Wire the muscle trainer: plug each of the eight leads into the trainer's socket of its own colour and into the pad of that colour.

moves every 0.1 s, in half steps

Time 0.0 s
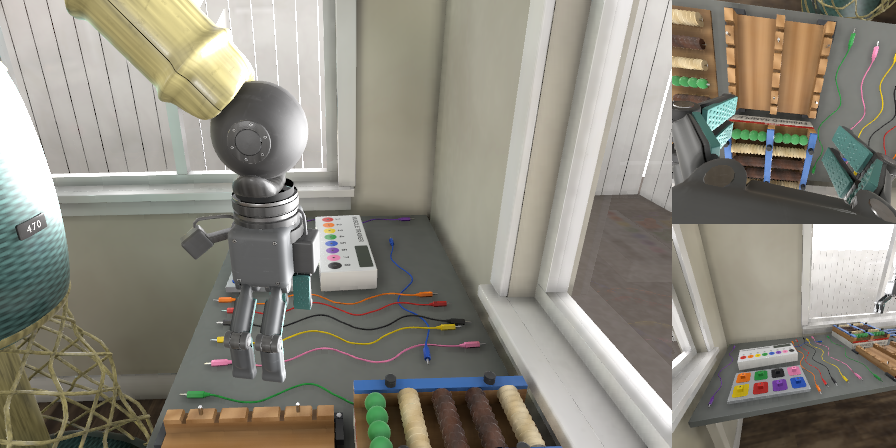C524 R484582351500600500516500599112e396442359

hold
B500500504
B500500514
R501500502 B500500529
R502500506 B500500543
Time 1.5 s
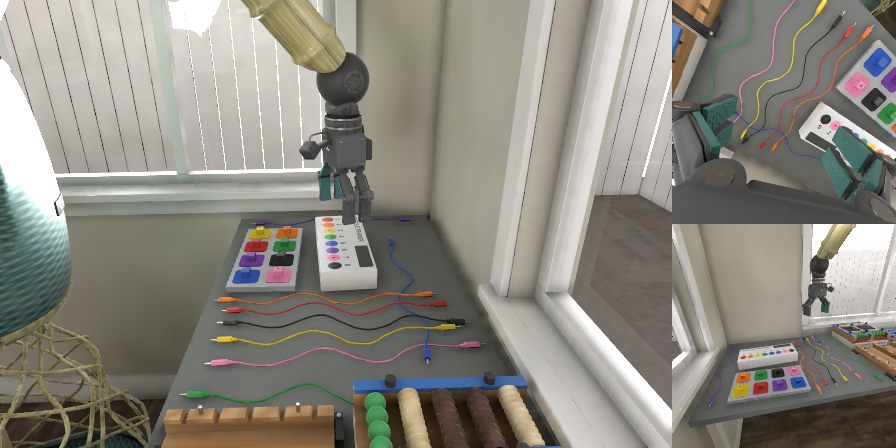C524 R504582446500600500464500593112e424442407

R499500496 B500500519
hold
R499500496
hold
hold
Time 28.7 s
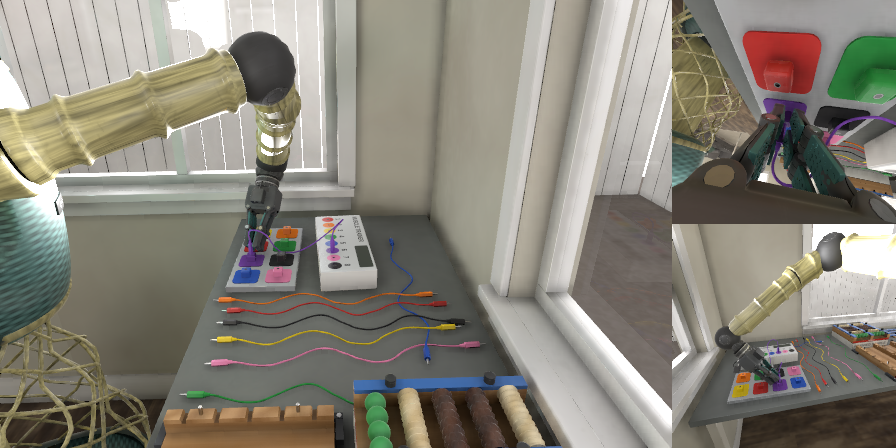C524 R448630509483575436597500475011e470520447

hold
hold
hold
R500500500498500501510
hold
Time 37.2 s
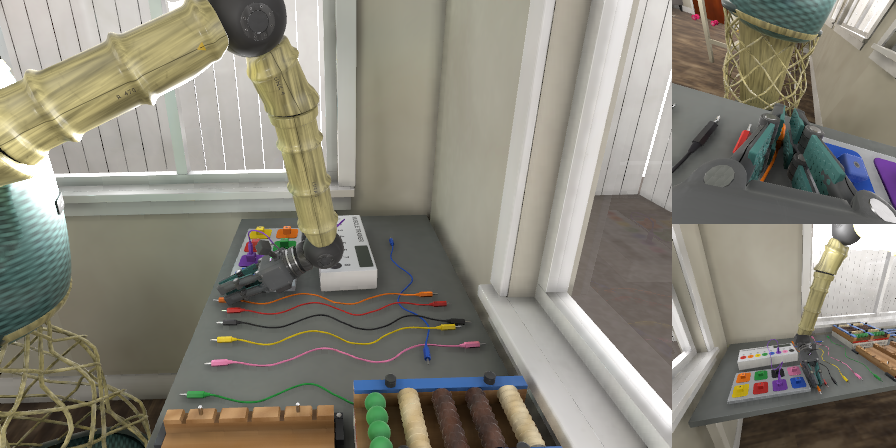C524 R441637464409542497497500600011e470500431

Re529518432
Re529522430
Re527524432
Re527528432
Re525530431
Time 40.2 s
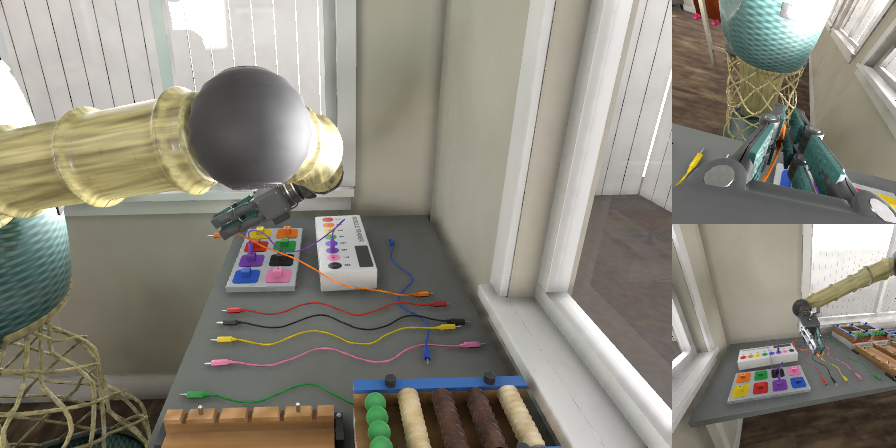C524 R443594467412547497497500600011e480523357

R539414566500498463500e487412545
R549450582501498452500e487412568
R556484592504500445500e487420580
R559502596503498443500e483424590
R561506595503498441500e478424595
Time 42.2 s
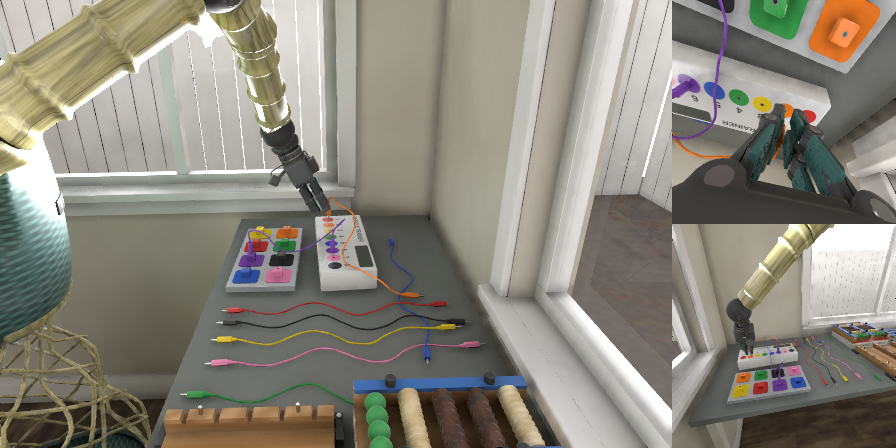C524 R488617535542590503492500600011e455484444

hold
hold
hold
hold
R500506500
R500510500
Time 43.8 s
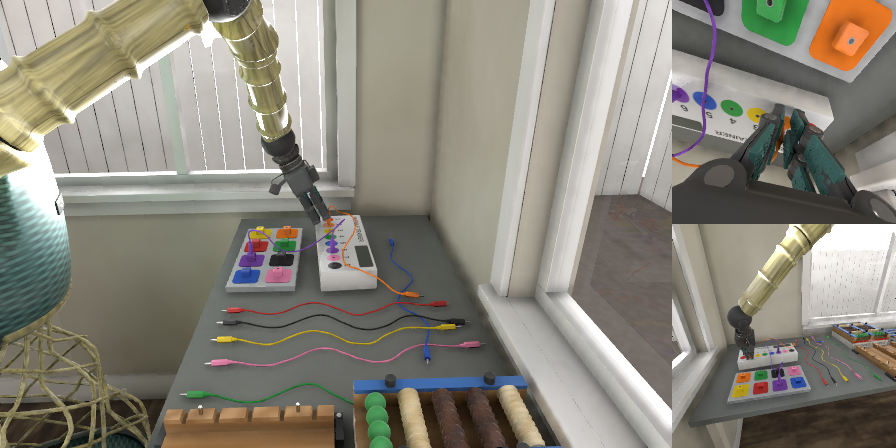C524 R488623535542591503492501600011e456487447

R500520500
R500526500499500504500
R500528500
hold
hold
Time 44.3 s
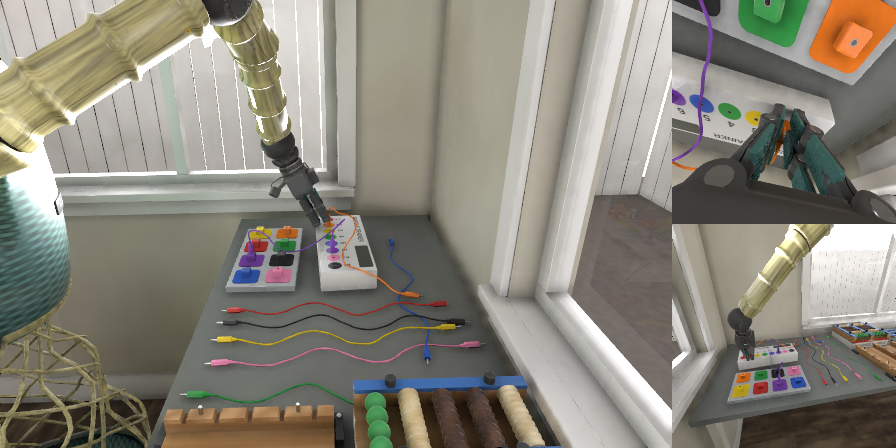C524 R488625535542591502492501600011e456489448

hold
hold
R500508500501500502500
R500498500502500499500
R500496500
R500496500500500500500
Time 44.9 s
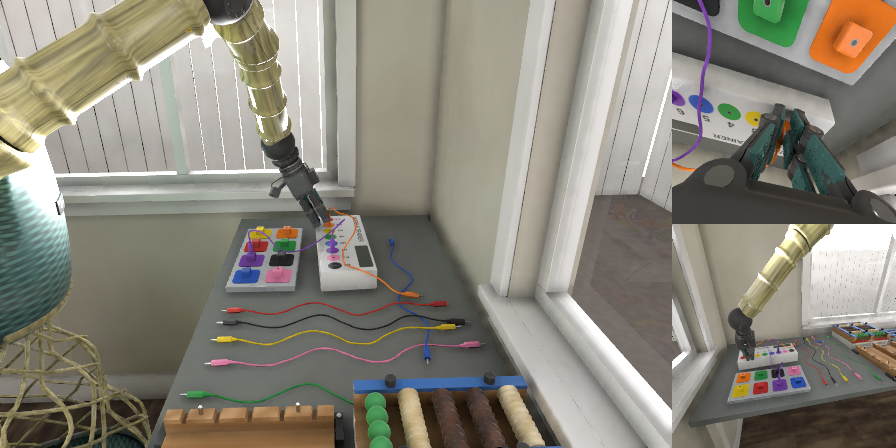C524 R488625535542591503492500600011e456488447

hold
hold
R500496500499500498510
hold
hold
hold
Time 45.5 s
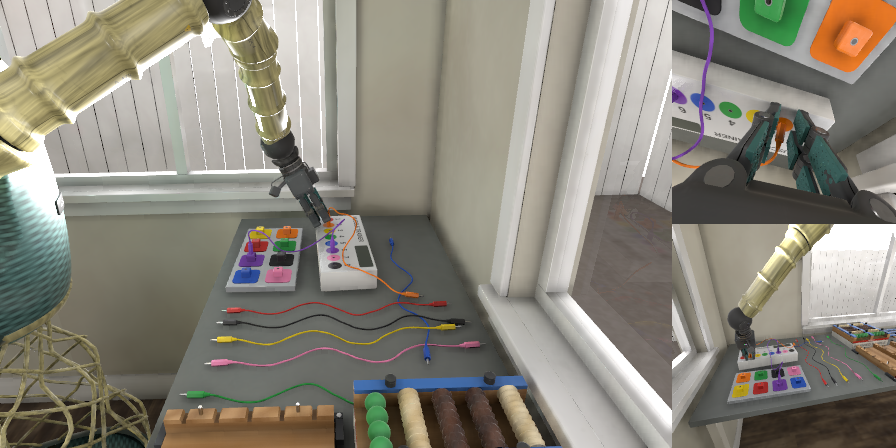C524 R488624535543590503492501600021e456488448

R498492501
R498474501501500502500e502488483
R500442500e501472466
R501406498501498502500e494454454
R505390488499488504515e499448430
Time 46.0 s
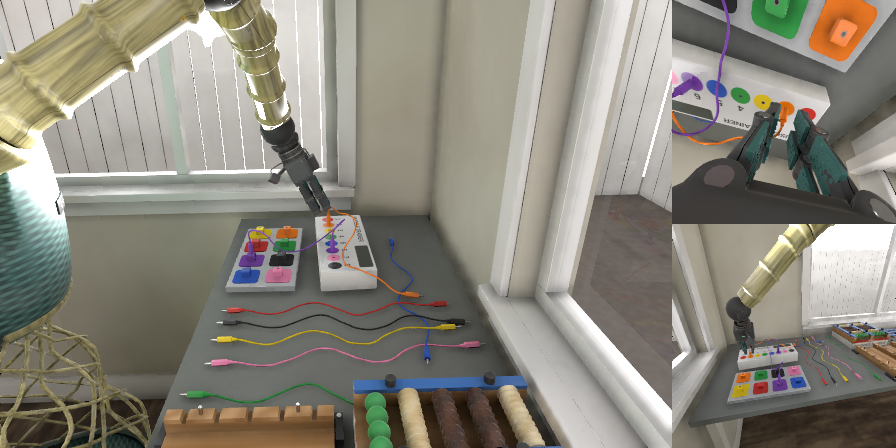C524 R488612535542591503492500600021e455482442

R512392474499474511500e518462398
R522412461496460518500e538488380
R529438453495452520500e551516376
R531464452491448521500e558540387
R532482452489444522500e555554404
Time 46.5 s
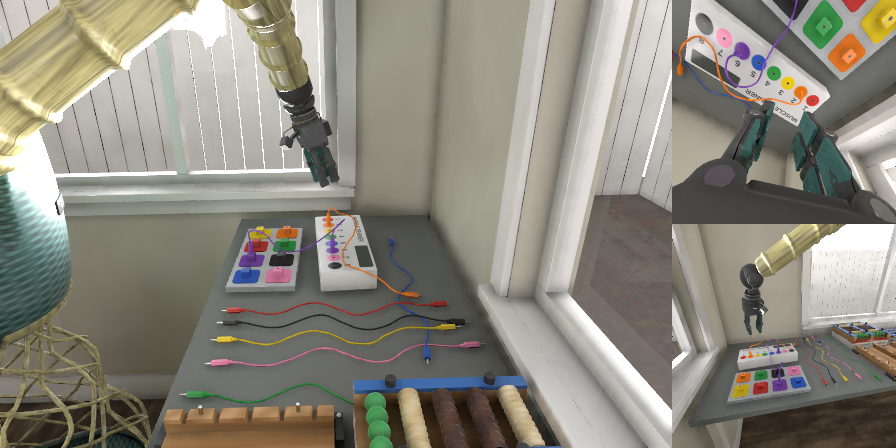C524 R494591525525596512456500590036e465480412

R534492451487444520500e547558423
R536496451484444519500e540558441
R537496453482442517500e533554460
R537496455481440515500e525544477
R540496456478440512500e518536491
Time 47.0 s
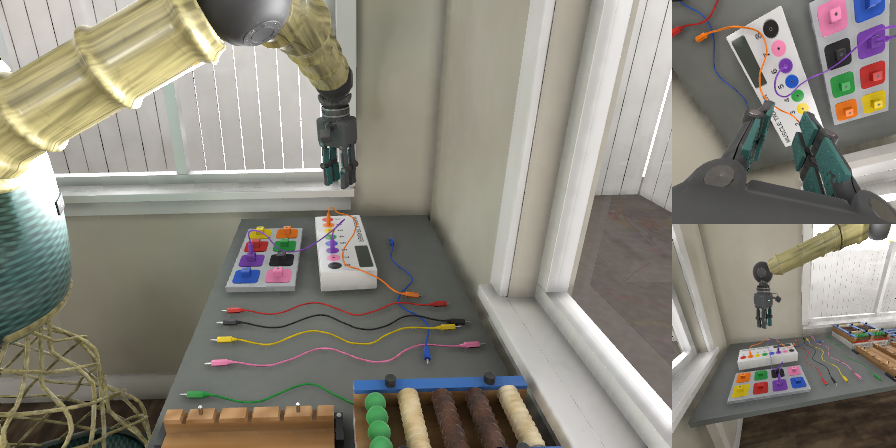C524 R504589512503600505416500554036e475495397

R540496456476440511500e514530505
R540496456475438507500e509522512
R540494458474438505500e503510520
R538496458471436502500e501504525
R539498460470436498500e498500523
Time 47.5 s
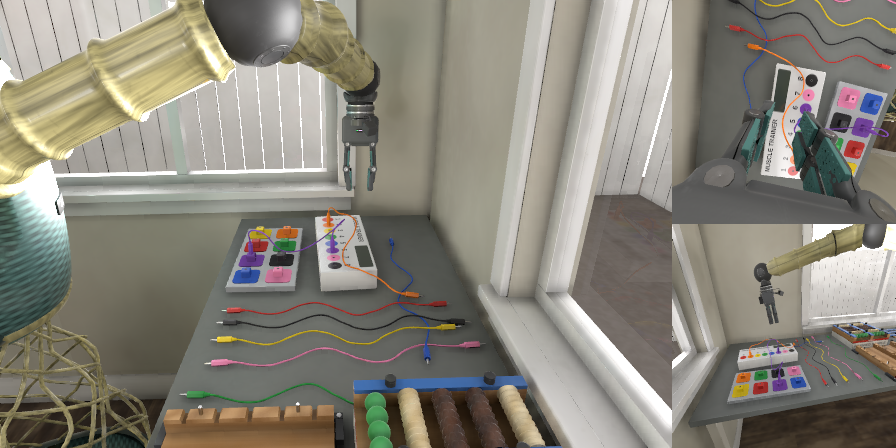C524 R515587500500598483400499498036e477500399

R539500462471436493500e495494518
R539504462473436491500e494490508
R537508461474434488500e494484500
R535514461475434484500e493480489
R533520462478434479500e492480479
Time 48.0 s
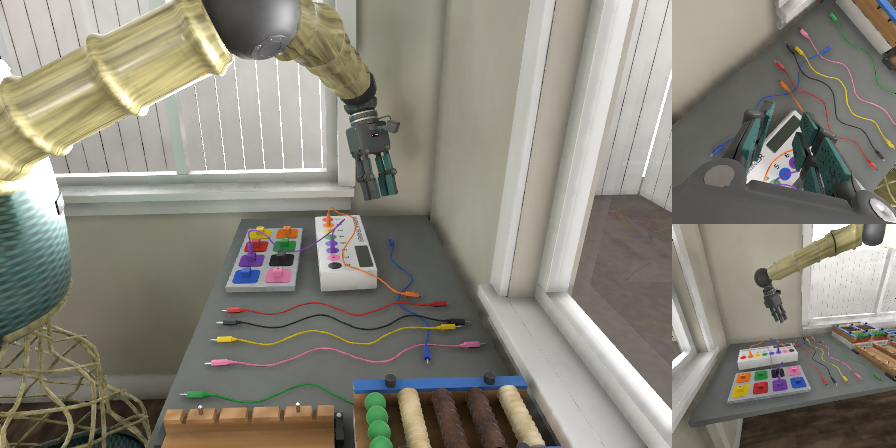C524 R525589489524591466419500441036e476498400

R532526458480434479500e493482467
R532532456482436478500e494486456
R532542456485438475500e498492447
R529552455489440474500e501500442
R527562453493442473500e504510437
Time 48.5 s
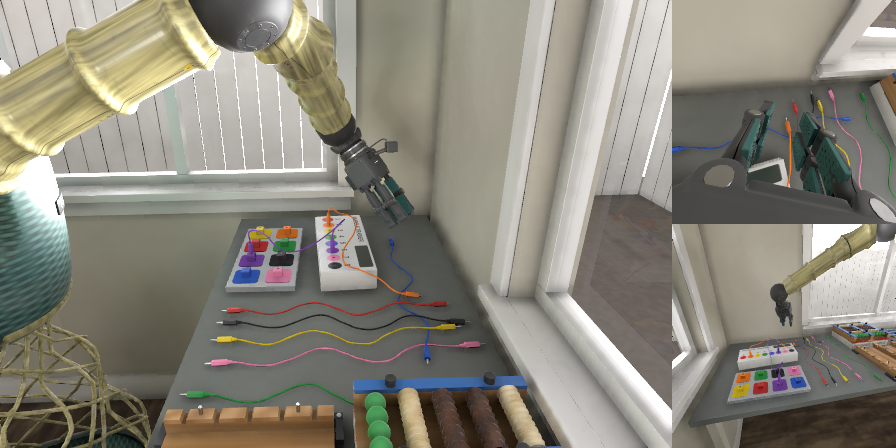C524 R534600477561576478466500406036e475495388

R524578452495448474500e511530441
R523596454497460480500e518548452
R519602464498474486500e521558471
R512596476500488492500e523560492
R506574486e519550501
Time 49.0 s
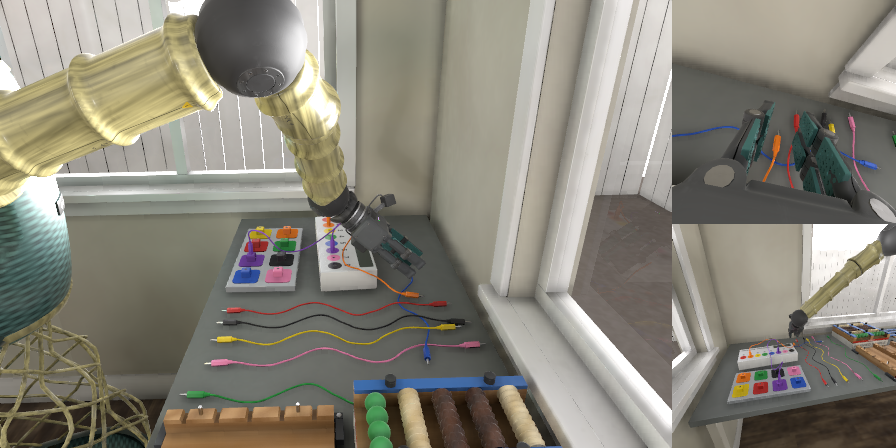C524 R540624466576565497497499400036e480508378

R502548493
R499526498
R498510501
hold
hold
hold
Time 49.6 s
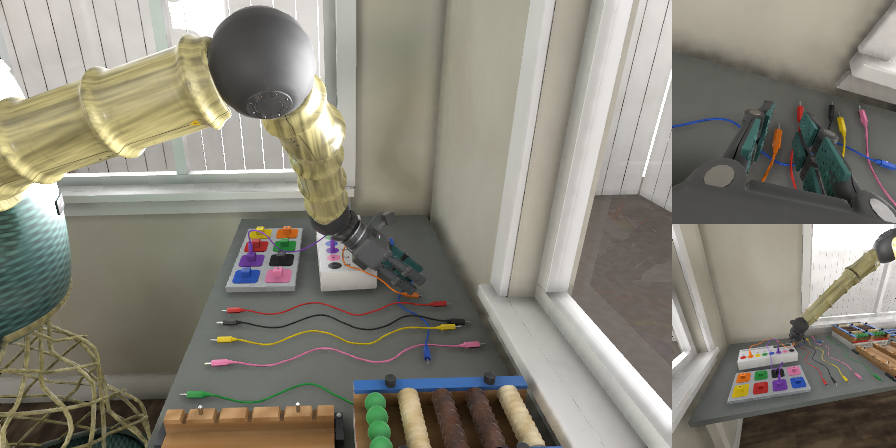C524 R541631465576565497497500400036e481512379

hold
R496510501500494500485
R494520502500490500481
R496524501
R499520502
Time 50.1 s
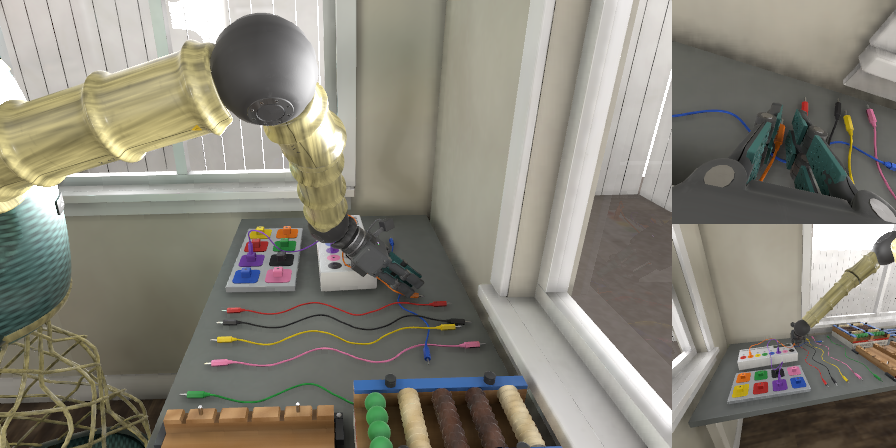C524 R540635466576565501501500400017e482514379

R499514502
R500508500
hold
hold
R498498501500500500483
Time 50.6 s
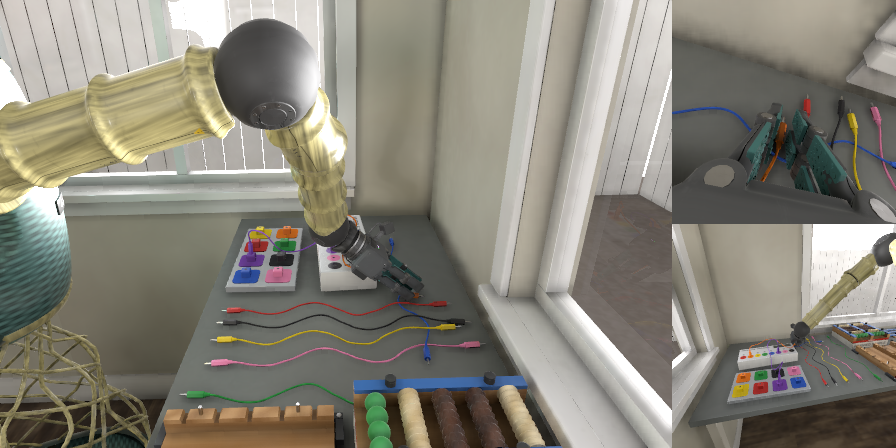C524 R540637466576565501501500400017e482515380

hold
hold
hold
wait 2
R500482500e497492488
R498458501e491476484
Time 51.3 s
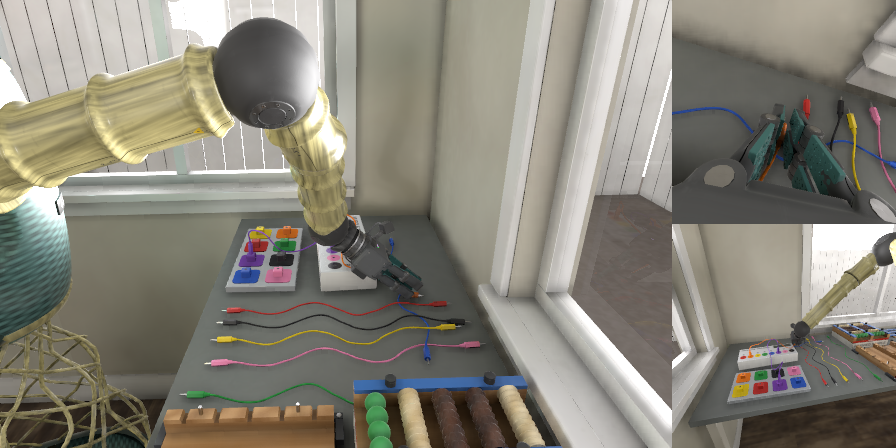C524 R540635466576565501501500400011e482515379

R495424505e482450480
R491396513501502502500e473430485
R478384525500508506500e468420498
R467386538499512513500e469422517
R456400553501520520500e474434534
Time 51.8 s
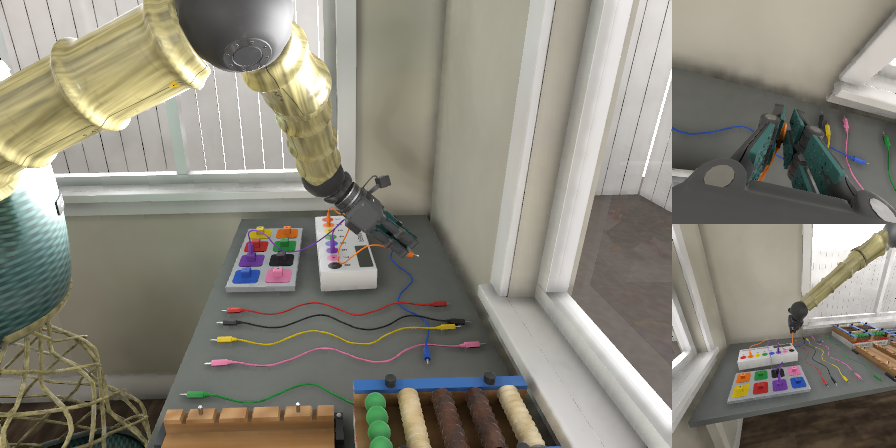C524 R535609470573568498497500400011e475497377

R448416562503526526500e480450547
R442436568505532532500e486468556
R436454571506536536500e495486559
R431472575510538537500e503504557
R429488575512538538500e508518552
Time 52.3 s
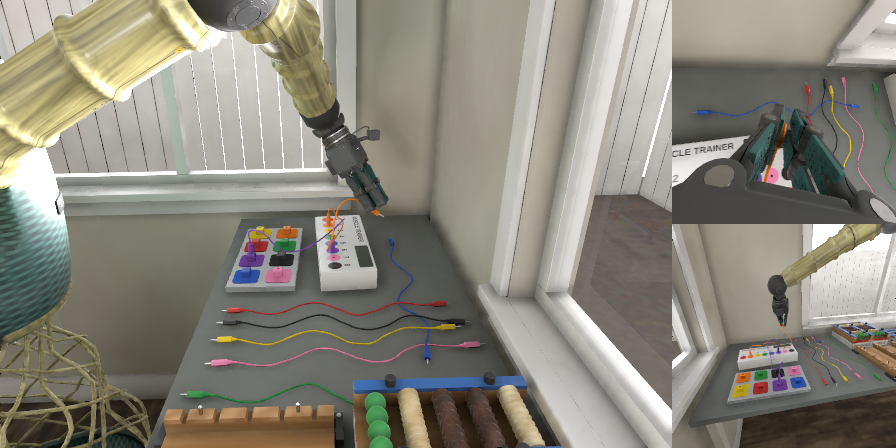C524 R519593488548586484467501406011e472490391

R429500573517540539500e512528544
R427506574521542538500e516534535
R424510572525542537500e516536522
R424510571526540534500e518540512
R421510569530540533500e517538502
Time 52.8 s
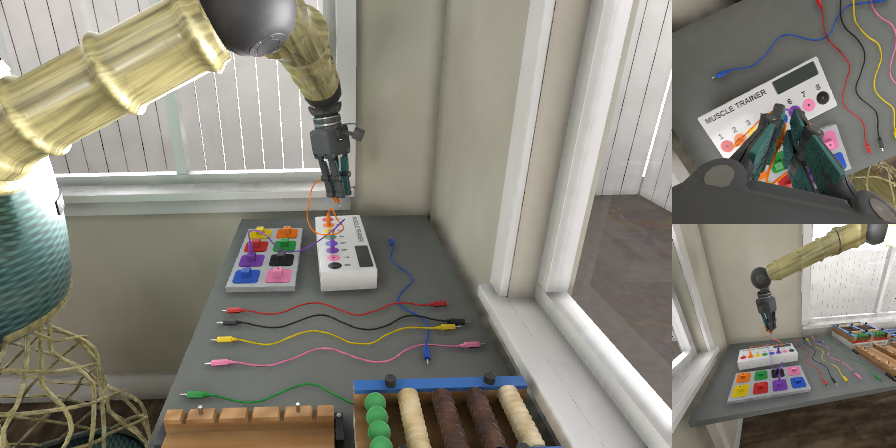C524 R499594507511599491435500424011e476498399

R421512569533542530500e517538493
R419512570535542530500e517538485
R419514570538542527500e518540481
R419522570540540524500e515538479
R421532567541538520500e514536484
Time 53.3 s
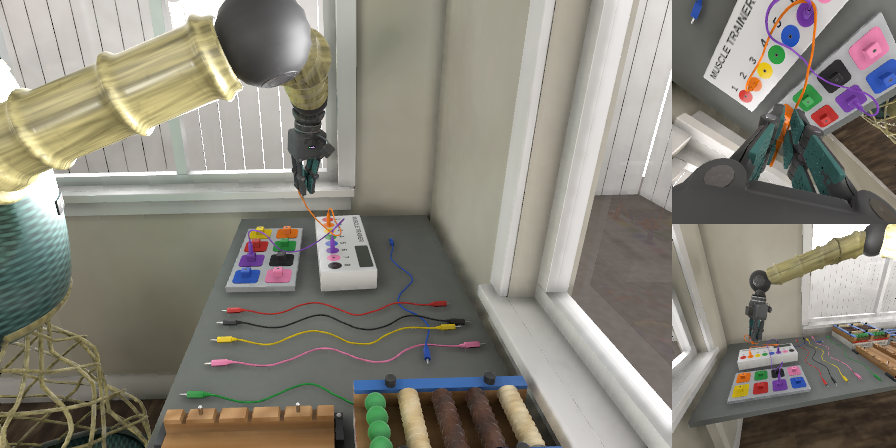C524 R478598526488596524411501454011e480507397

R431558558538534517500e514542492
R446582546533528514500e514542505
R468594527523516508500e515550508
R487586512511506503500
R496566501504502501500
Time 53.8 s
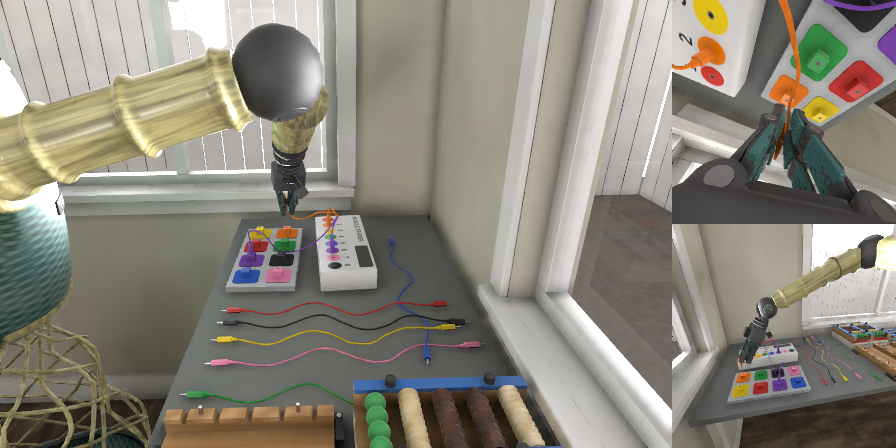C524 R466617536486586548404500473011e483518399

R500540500
R498518501
hold
hold
hold
